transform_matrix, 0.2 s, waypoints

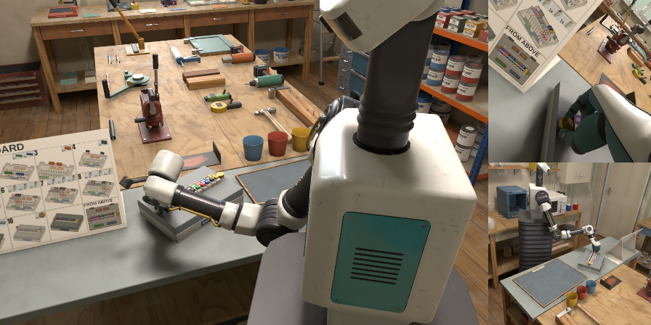R 503 -398 75, 0 0 -100, 60 -80 0, 8, tips 15 31 124, 16 63 125, 6 45 63, -10 42 56, -22 41 51. Base. Camera 68 463 812, 17 -83 -53, -98 -20 -1
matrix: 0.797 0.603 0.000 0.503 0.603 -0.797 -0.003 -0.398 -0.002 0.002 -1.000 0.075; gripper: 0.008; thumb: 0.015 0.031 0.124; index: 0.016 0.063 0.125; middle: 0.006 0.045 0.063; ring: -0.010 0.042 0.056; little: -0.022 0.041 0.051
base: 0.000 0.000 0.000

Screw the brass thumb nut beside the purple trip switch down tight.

matrix: 0.796 0.605 -0.001 0.503 0.605 -0.796 -0.004 -0.399 -0.003 0.002 -1.000 0.075; gripper: 0.000; thumb: 0.021 0.069 0.105; index: 0.022 0.027 0.105; middle: 0.006 0.045 0.062; ring: -0.010 0.042 0.057; little: -0.021 0.041 0.051
